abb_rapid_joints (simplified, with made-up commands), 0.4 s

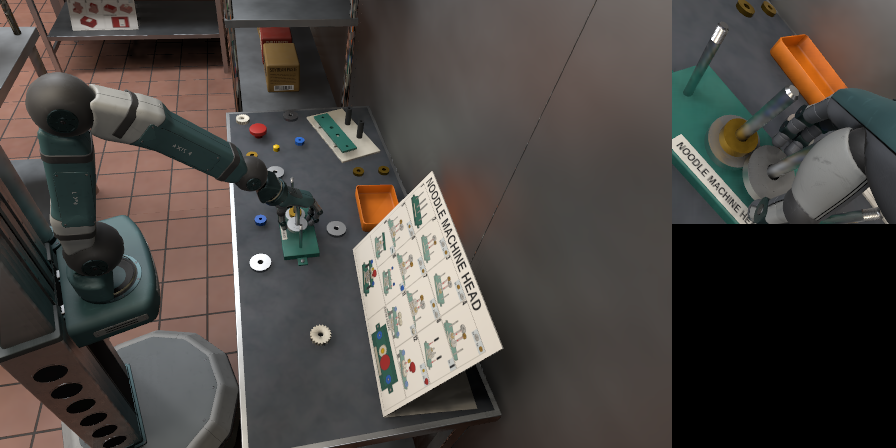R joints 6 3 130 10 0, 515 -31 42, 0 0 -100, 100 -10 0, 53, tips 14 11 124, 25 80 126, 7 80 126. Torso joints 505. Base. Camera 193 -738 883, 36 58 -73, 89 -46 7
MoveAbsJ [5.8,3.4,129.8,9.7,-0.1], v10, fine, tool0;
g_MoveTo 53.2;
Set_thumb [14.0,11.4,124.3];
Set_index [24.8,79.6,125.7];
Set_middle [6.6,79.7,125.7];
Set_torso [504.9];
Set_base [0.0,0.0,0.0];

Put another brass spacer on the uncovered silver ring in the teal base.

MoveAbsJ [5.8,2.5,129.3,11.0,-0.1], v20, fine, tool0;
g_MoveTo 48.7;
Set_thumb [15.6,16.0,124.3];
Set_index [23.8,79.3,125.7];
Set_middle [6.6,78.6,125.7];
